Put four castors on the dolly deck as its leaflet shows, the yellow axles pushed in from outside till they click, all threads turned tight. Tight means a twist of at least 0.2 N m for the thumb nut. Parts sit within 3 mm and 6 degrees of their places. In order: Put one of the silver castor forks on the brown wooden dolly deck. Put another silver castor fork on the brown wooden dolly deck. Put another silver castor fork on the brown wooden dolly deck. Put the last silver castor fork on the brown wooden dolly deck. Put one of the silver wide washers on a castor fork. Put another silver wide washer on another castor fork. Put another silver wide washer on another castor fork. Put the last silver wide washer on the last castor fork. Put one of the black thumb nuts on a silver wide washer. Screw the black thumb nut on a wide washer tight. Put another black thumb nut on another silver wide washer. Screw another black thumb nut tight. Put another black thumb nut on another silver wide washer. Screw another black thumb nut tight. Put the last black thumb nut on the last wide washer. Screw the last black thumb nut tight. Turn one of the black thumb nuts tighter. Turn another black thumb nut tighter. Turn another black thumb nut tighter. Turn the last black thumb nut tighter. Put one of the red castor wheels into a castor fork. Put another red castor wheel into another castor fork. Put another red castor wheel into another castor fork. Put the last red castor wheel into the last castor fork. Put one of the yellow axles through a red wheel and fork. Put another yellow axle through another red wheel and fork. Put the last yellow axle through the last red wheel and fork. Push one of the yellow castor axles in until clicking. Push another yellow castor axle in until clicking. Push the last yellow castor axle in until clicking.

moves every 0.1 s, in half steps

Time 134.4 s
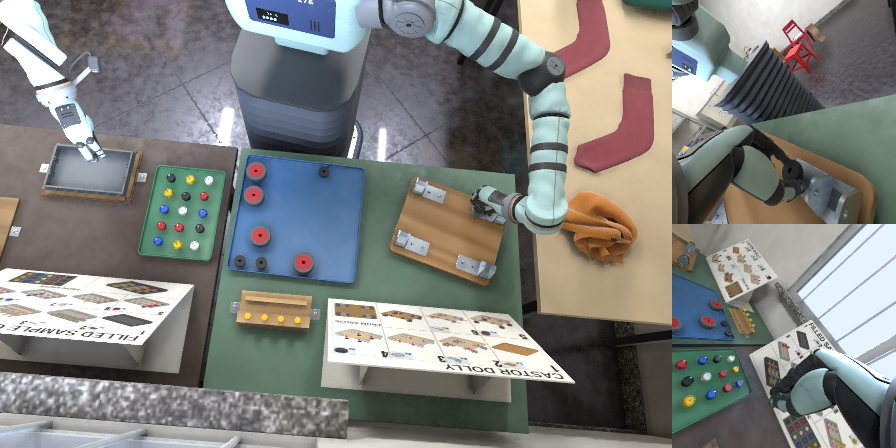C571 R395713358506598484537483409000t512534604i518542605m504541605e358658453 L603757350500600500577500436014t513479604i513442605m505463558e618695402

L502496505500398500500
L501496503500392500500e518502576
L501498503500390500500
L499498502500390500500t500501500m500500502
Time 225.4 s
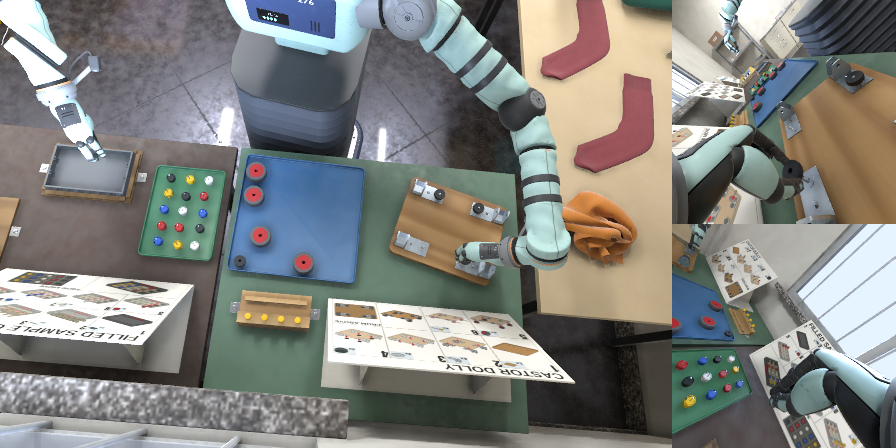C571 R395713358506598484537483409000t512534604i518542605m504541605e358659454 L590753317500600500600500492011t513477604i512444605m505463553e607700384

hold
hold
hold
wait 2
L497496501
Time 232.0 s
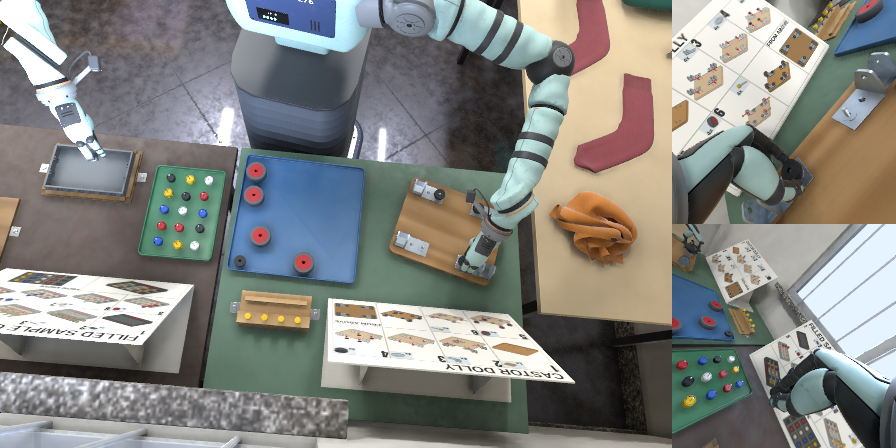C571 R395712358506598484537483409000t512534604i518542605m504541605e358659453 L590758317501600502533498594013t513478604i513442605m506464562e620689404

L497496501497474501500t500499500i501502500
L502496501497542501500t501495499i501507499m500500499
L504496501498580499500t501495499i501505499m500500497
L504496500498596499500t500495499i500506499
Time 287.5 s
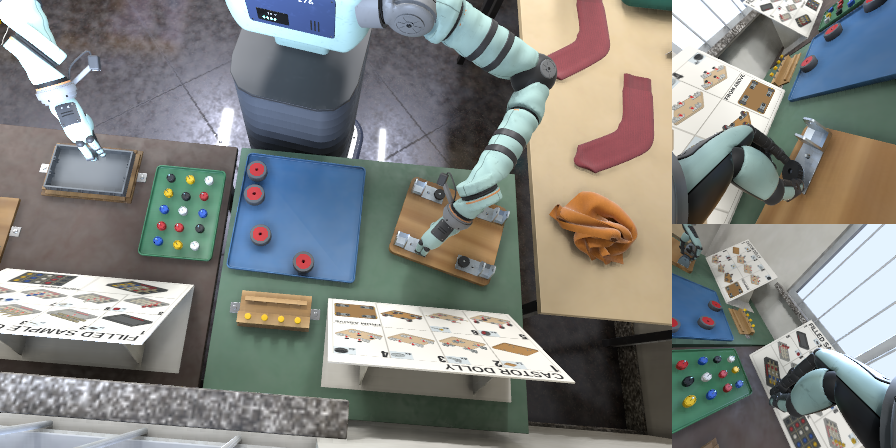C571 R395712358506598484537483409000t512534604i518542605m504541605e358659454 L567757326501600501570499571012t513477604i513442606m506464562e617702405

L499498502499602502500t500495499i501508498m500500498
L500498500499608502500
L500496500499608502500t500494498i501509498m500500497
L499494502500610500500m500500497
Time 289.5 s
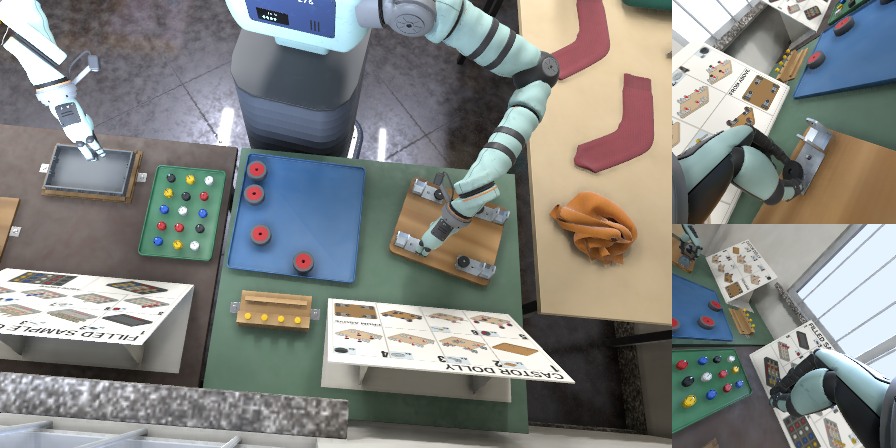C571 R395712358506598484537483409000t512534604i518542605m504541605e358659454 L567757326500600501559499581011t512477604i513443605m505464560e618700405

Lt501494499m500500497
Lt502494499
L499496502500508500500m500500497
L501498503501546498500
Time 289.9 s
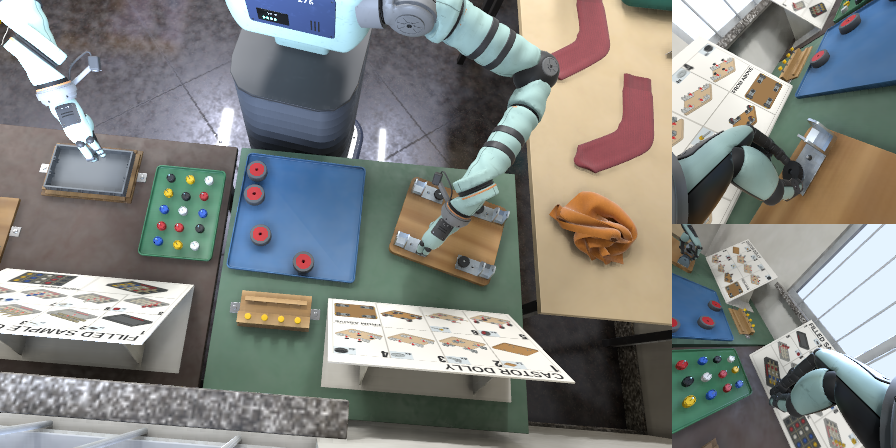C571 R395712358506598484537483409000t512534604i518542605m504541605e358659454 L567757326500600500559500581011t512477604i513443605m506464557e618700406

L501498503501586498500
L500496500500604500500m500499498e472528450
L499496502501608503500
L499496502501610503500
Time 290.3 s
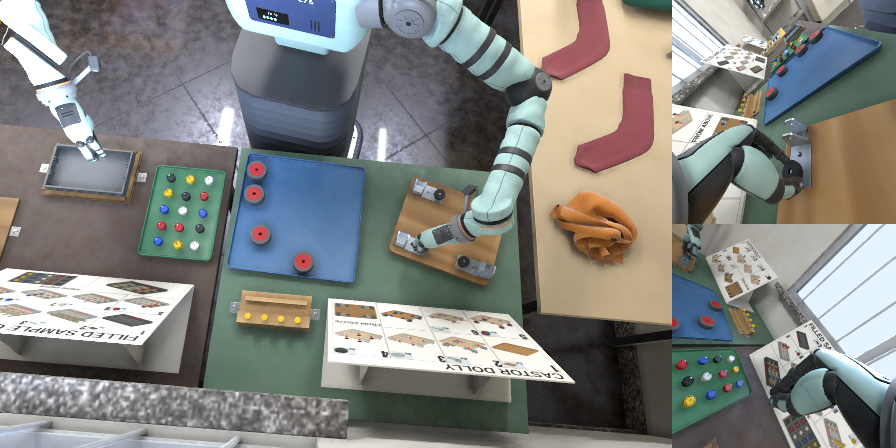C571 R395712358506598484537483409000t512534604i518542605m504541605e358659453 L567757326500600500598500520011t514476604i513442605m506463555e613703396

L497496501500610500500
L497496503500610500500
L499496504501608498500t499496499i500505499
L499496502501608498500t500498500i500501500
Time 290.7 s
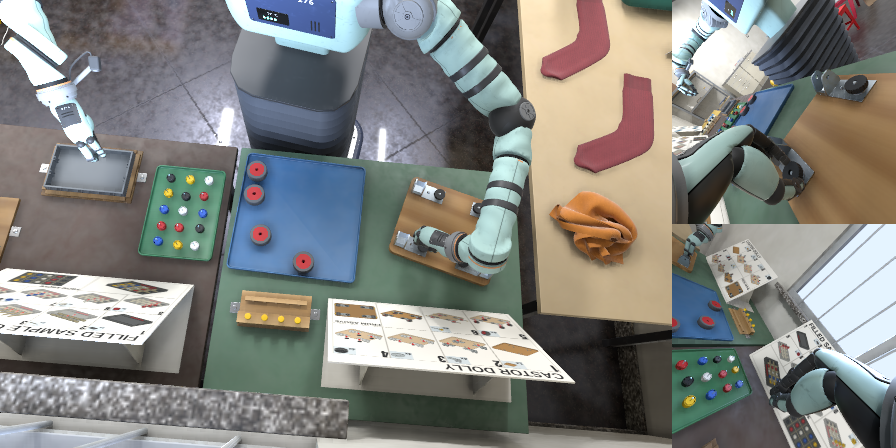C571 R395712358506598484537483409000t512534604i518542605m504541605e358658454 L567757326499600500581501441012t514477604i513443605m506463554e602704379

L499496502501594498500t500499500i500498500
L499496502499516497500t500500499i500497500
L499498504501434498500t499501500
L502498505501400498500
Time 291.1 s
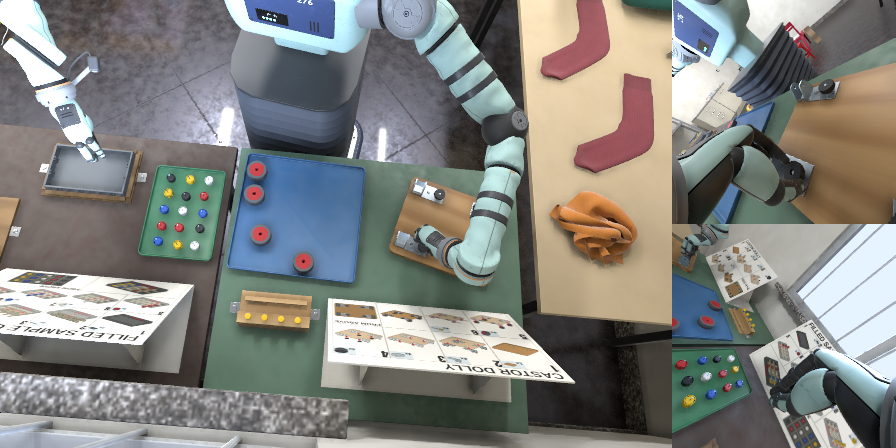C571 R394713358507598484537483409000t512534604i518542605m504541605e358658454 L566757326499600500572501430015t514480604i512441605m506463554e600704376

L503498503501392498500t500499500i500501500
L501498503500390500500i500501500
L502496501500390500500e546502580
L502496501500390500500
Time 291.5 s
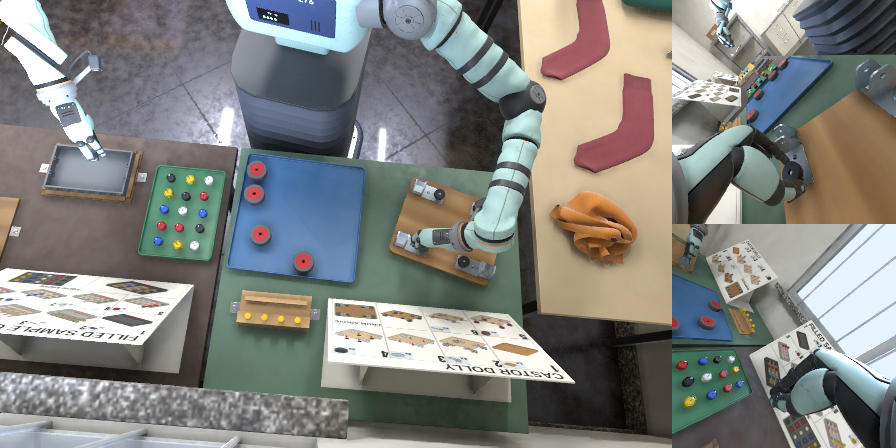C571 R395712358506598484537483409000t512534604i518542605m504541605e358658454 L567757326501600501600499506015t514479604i512441605m506463554e611704392

L501498503498390499500t499498500i500501500m500501508
L501498503498394499500t499499500
L499496502497406501500t500495499i501505499m500500505e520474536
L499496504497476503500t500495499i501506499m500499498
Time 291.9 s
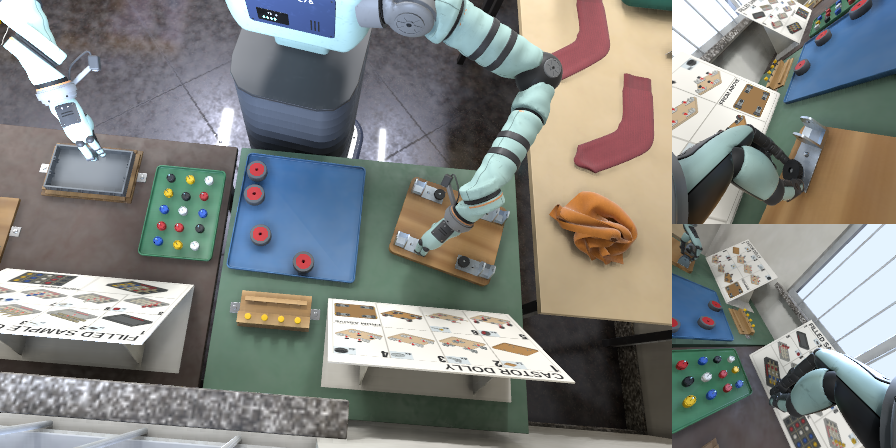C571 R395712358506598484537483409000t512534604i518542605m504541605e358659454 L567757326501600501566498575012t513477604i513441605m506464561e618697404

L499498502497556501500t500495499i501506499m500500497
L500498500500596500500i501506499m500500497
L499496502499608502500m500500497
L499496502499610502500
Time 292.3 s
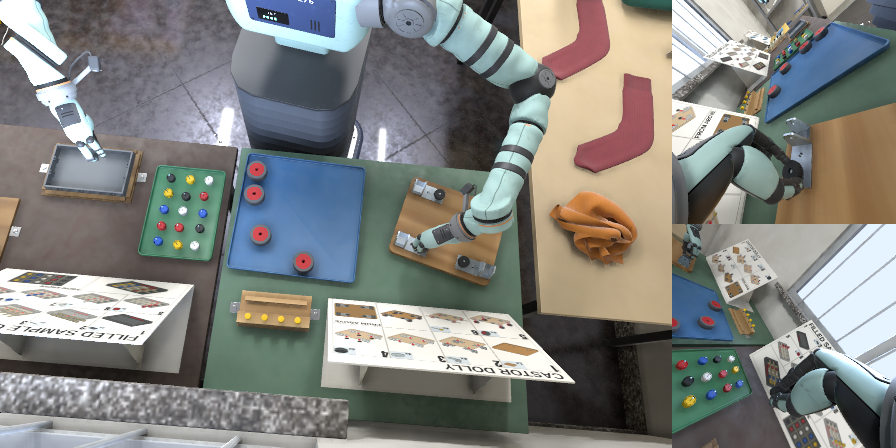C571 R395713358506598484537483409000t512534604i518542605m504541605e358659453 L567757326500600500597500524011t513476604i513442605m506464557e614701396

L499496502500610500500t500495499m500500498
L499496504500610500500m500499498
L499496504501608498500t500496499
L499496502501608496500t500498500i500502500m499500500
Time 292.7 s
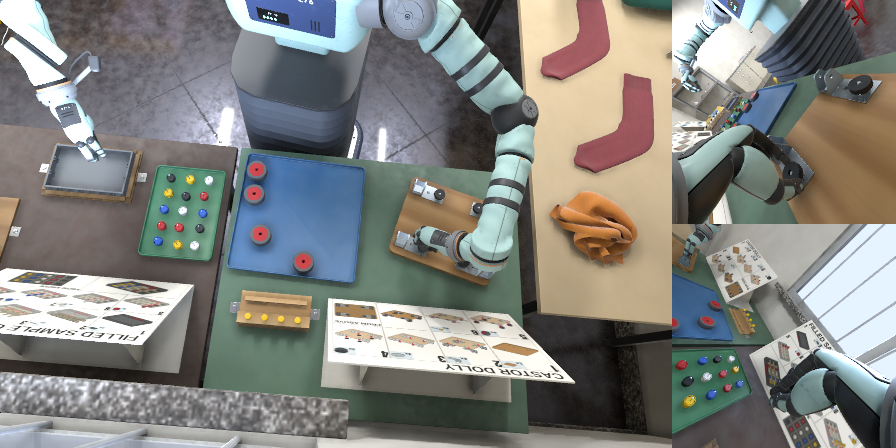C571 R395712358506598484537483409000t512534604i518542605m504541605e358658454 L567757326499600500583501444012t513477604i513443605m506463555e603703380

L499496502501604498500t500499500i500499500m500501501
L499496502499534497500t499500500i500498500
L499498502500446496500t499500500i500498500
L502498505501404496500i500498500
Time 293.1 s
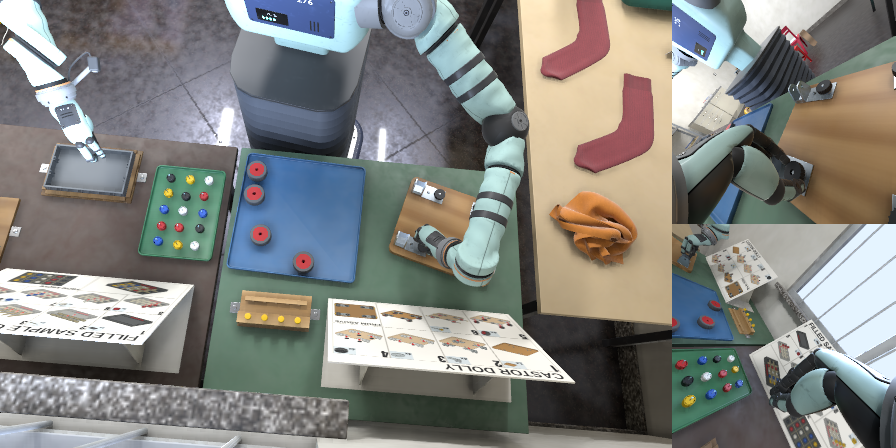C571 R394713358507598484537483409000t512534604i518542605m504541605e358658454 L566757325500600500569500428014t513479605i513442605m506464556e600703376

L503498503501392498500t500499499i500501500
L501498503500390500500i500501500e549508577
L501498503499390502500
L502498501498390499500
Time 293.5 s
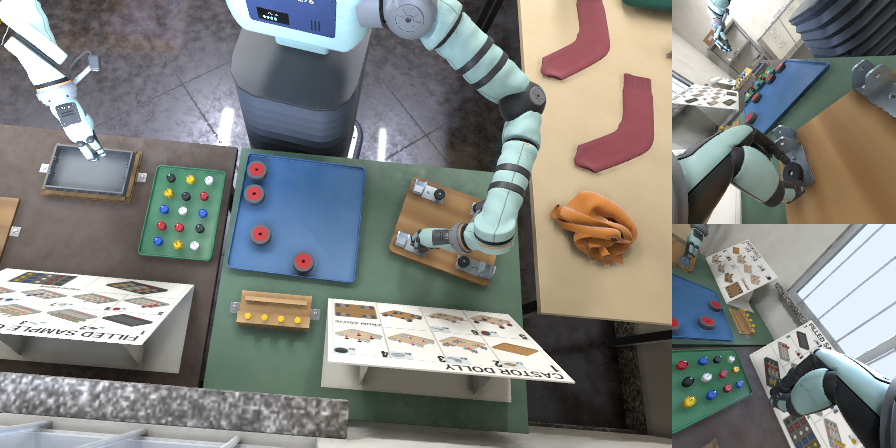C571 R395712358506598484537483409000t512534604i518542605m504541605e358658454 L566757326500600501600500502014t513479604i513442605m506464556e611703392

L502496501498392499500t500501500m500500507
L501496503498394499500t500499500i500501500
L501498503498400499500t500495499i500506499m500500503e524462533
L499496504497456503500m500500498
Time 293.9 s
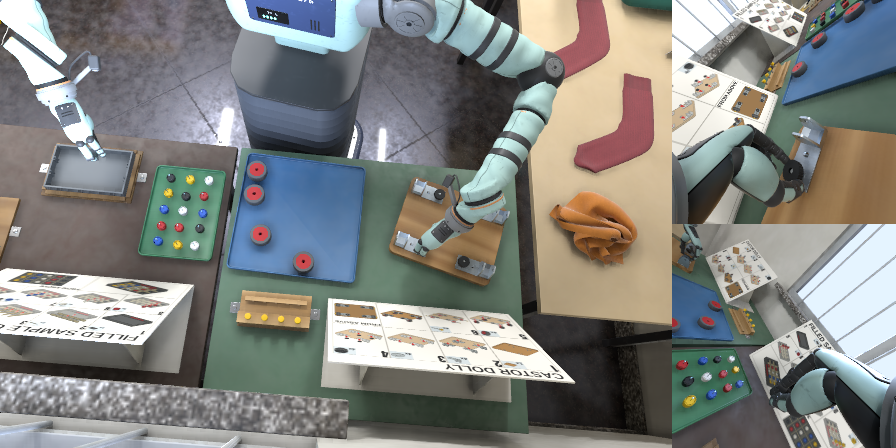C571 R395713358506598484537483409000t512534604i518542605m504541605e358659453 L567757326502600501568498573013t513478604i513442605m506464562e618695402

L499498502499538504500i501506499
L502498501500588500500t501496500i501506499m500500497
L499496502499604502500m500500497
L499496502499608502500
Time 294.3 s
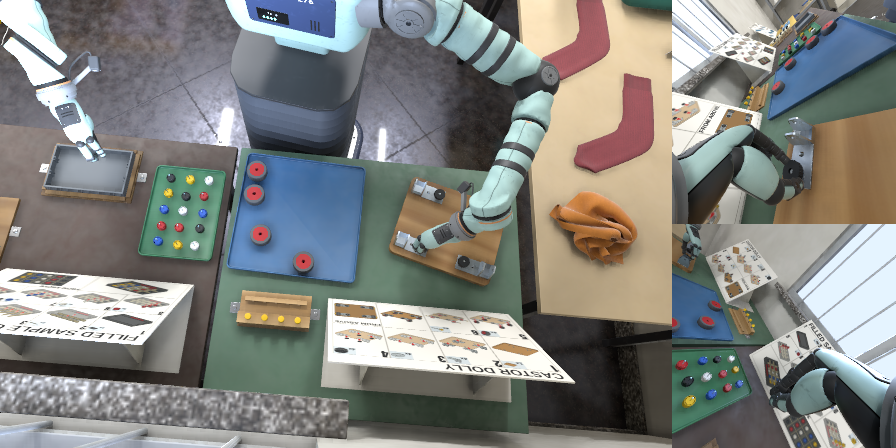C571 R395712358506598484537483409000t512534604i518542605m504541605e358659453 L567757326500600500595500531011t514477604i513443605m506464558e615699397

L499496504500610500500t499495499i501507499m500500498
L499496504501610498500m500499498
L499498502501610498500
L499498502501610498500t500497499i500503499
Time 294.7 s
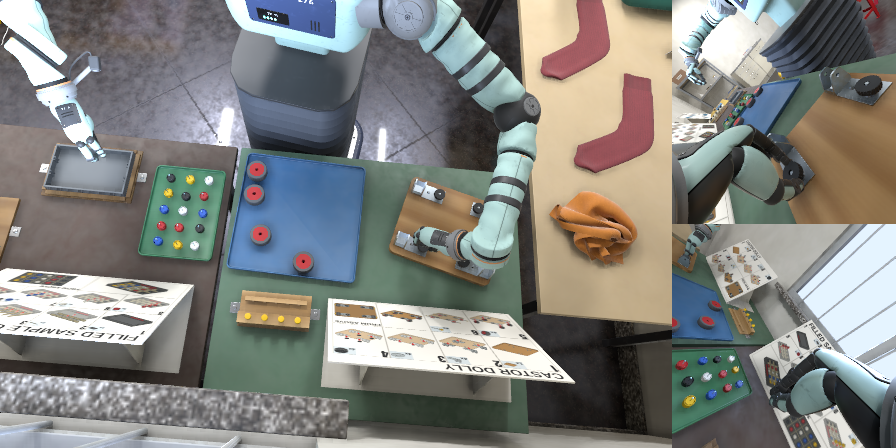C571 R395712358506598484537483409000t512534604i518542605m504541605e358658454 L567757326499600500586501450012t513477604i513444605m506463555e604703381

L499496502501610498500t501500500i500499500m500501501
L499496502499560497500i500498500
L501496503500470496500t499501500i500497500
L502498505501412496500t499501500
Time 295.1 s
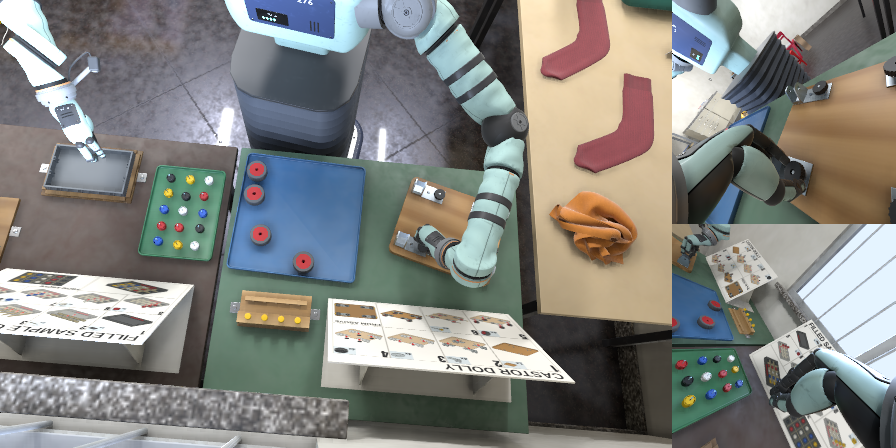C571 R394713358507598484537483409000t512534604i518542605m504541605e358658454 L566757326500600500565500424014t514479604i513442605m506464556e599702375

L503498503501394498500
L504498501500390500500
L502498501499390502500
L501496503500390500500t500501500m500500502
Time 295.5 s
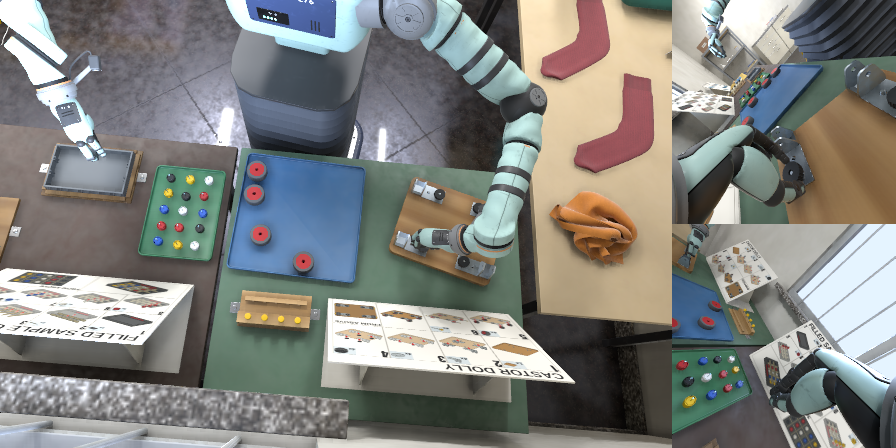C571 R395712358506598484537483409000t512534604i518542605m504541605e358658454 L567757326500600501600500495015t513480604i513441605m506464556e611701390

L501496503500390500500m500500504e541476570
L501498503498394499500t499496500i500504500m499499506
L501498503498400499500t500495499m499499504
L499496502497428503500t500493499i501507499m500499499
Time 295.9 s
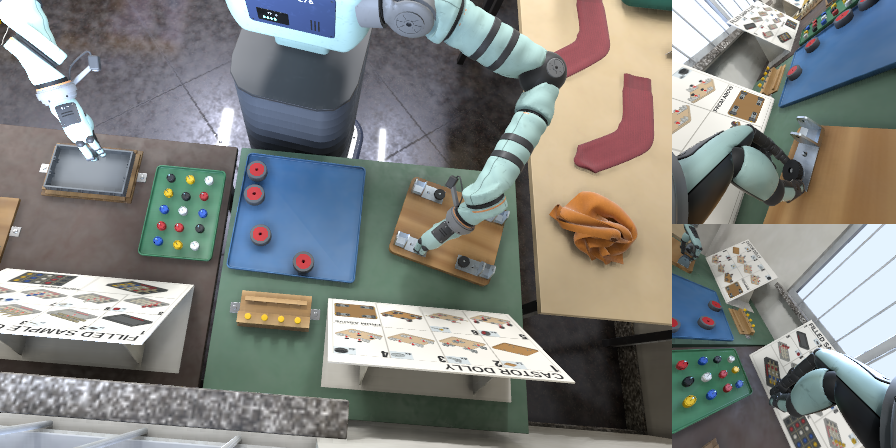C571 R395712358506598484537483409000t512534604i518542605m504541605e358659454 L567757326501600502573498569013t513478604i512441606m505464561e618693401

L499496502497502503500m500500497
L499498502500566500500t501494499i501507498
L499498502500596500500m500500497
L499496502499606502500
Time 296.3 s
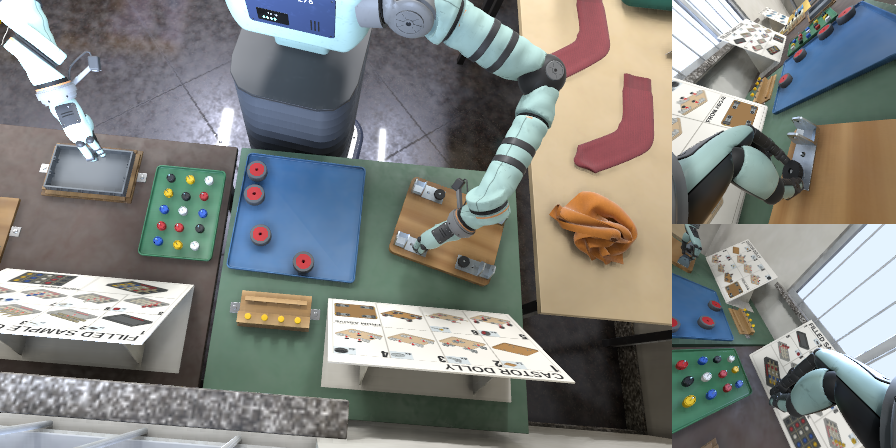C571 R395713358506598484537483409000t512534604i518542605m504541605e358659453 L567757326501600501591499542011t513476604i513442605m505463558e617696398

L499496502499608502500m500500497
L499496502500610500500
L499496504500610500500m500499498
L499496504501608498500t500495499i501505499
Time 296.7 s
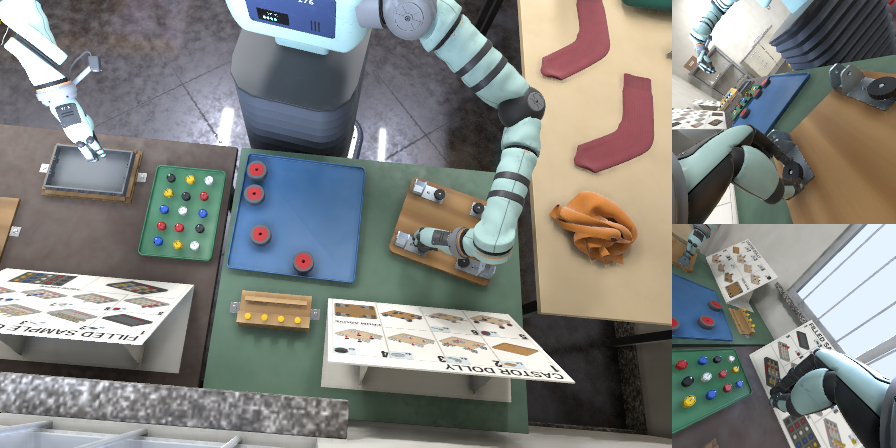C571 R395712358506598484537483409000t512534604i518542605m504541605e358658454 L567757326499600500592501460011t513477604i513443605m505463555e606702383

L499496502501608498500t500498500i500501500m500500501
L499496502499598497500t500499500i500499500
L499496502500526496500t499500500i500498500
L499496502501440496500t499501499i500497500
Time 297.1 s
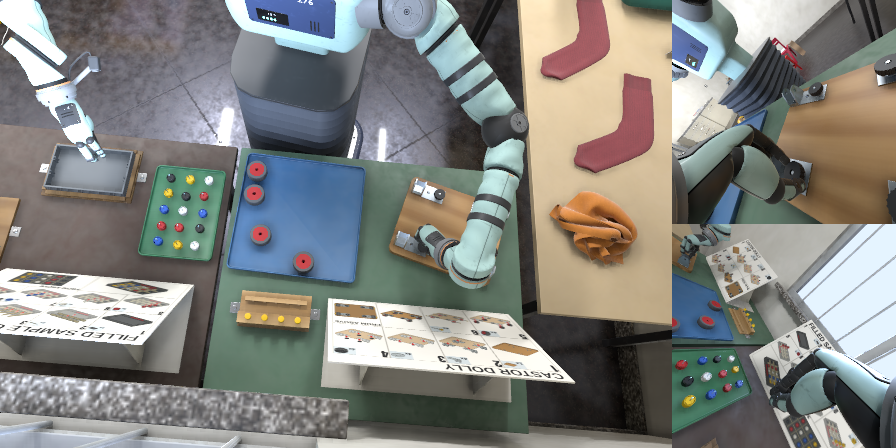C571 R395713358506598484537483409000t512534604i518542605m504541605e358658454 L566757326499600500557500418014t514479605i513442605m505463556e598701373

L501498503501400498500
L503498503500392500500i500499500
L503498503500390500500i500501500
L501498503500390500500
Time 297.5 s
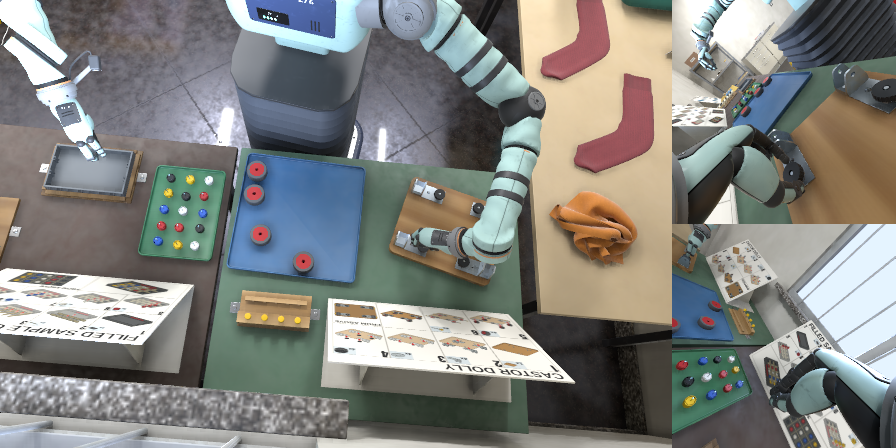C571 R395712358506598484537483409000t512534604i518542605m504541605e358658454 L567757326500600501598500483015t513480604i513440605m505463556e609701387

L502496501498390499500
L502496501498392499500t500500501m500500507e538468562
L501498503498398499500t499501500
L499498502497404501500t500497500i501504500m500500504
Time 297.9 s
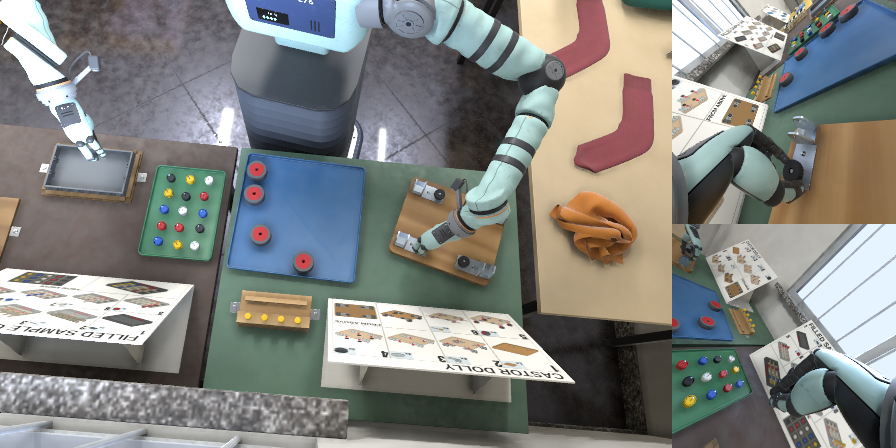C571 R395713358506598484537483409000t512534604i518542605m504541605e358659454 L567757326502600501580498560015t513480604i513441605m505464561e618693400

L497496503497430503500t500495499i501506499m500500498
L497494503497468503500t501494499i501507499
Li500506499m500500497
Lt501495499m500500497
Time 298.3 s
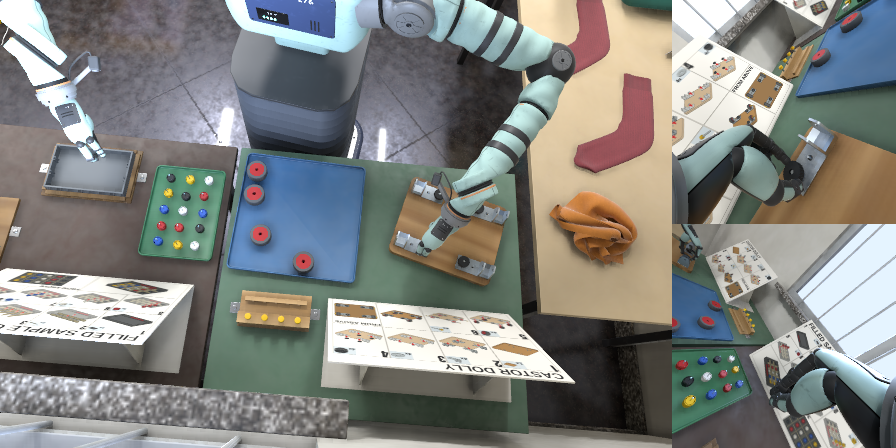C571 R395713358506598484537483409000t512534604i518542605m504541605e358659453 L567757325500600500557500582012t512478604i513443605m505464559e619689401

hold
Lt501494499i500506499m500500497
L499500504
L500502504500520500500
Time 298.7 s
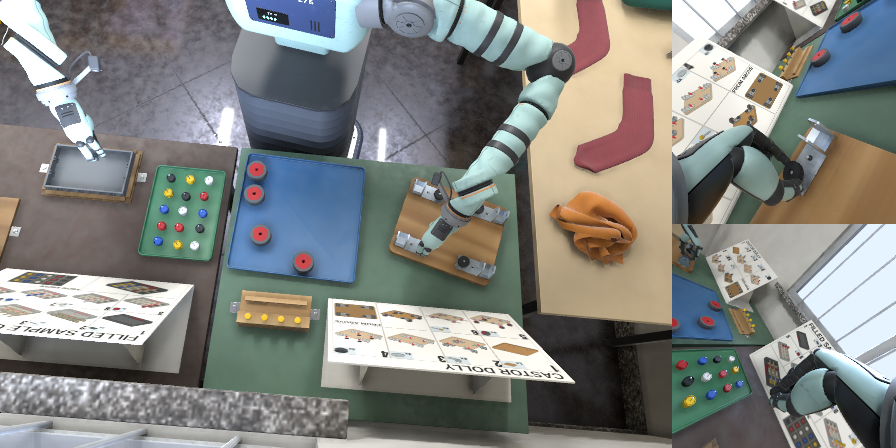C571 R395712358506598484537483409000t512534604i518542605m504541605e358659454 L566757326500600500557500582012t512477604i513443605m505463556e619689402

L501500503501556498500m500499499e492516486
L502498501501582498500
L499498502501598503500
L499498502501606503500i502508498
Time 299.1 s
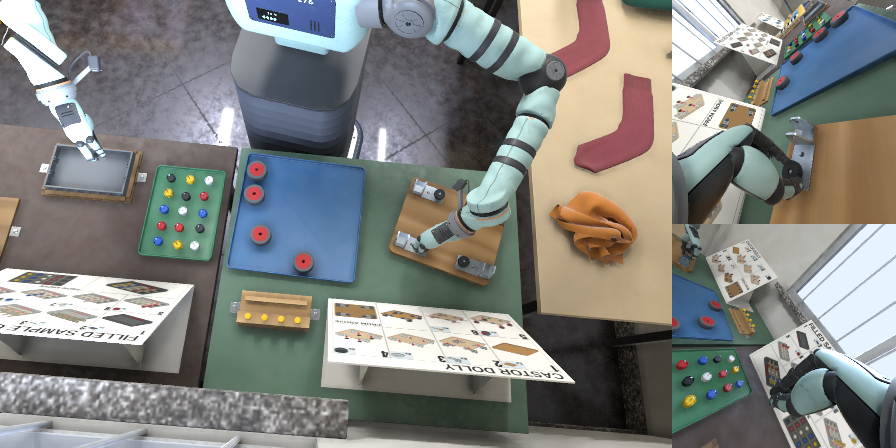C571 R395713358506598484537483409000t512534604i518542605m504541605e358659454 L567757326501600500592499538011t513476604i512443605m505463555e616695397

L499498502499610502500
L499498502500610500500
L499498502501608498500
L499498502501608498500t500496499i501504499
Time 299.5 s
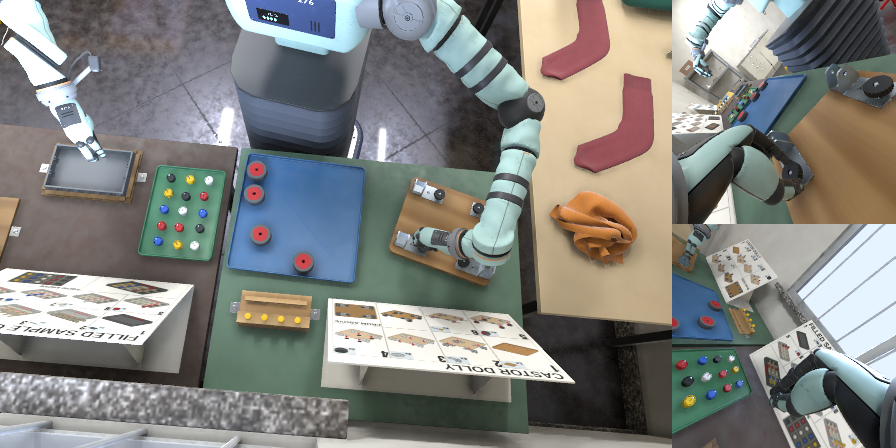C571 R395713358506598484537483409000t512534604i518542605m504541605e358659454 L567757326499600500590501457012t513477604i513444605m505463555e606701382

L499496502501610498500t500498500i500501500
L499496502501588498500t500499500i500499500
L499498502501506498500t499500500i500498500
L501498503501428496500t499501500i500497500
